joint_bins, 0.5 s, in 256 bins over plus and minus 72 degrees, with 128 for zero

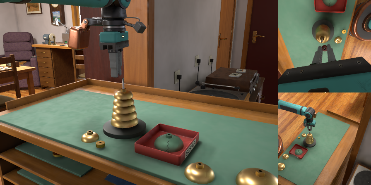R joints -4 7 83 0 91 -97, 726 53 199, 0 1 -100, -98 -20 0, 17. Camera 137 -337 341, 85 45 -28, 47 -89 -1

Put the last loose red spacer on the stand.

129 128 127 128 128 126 0
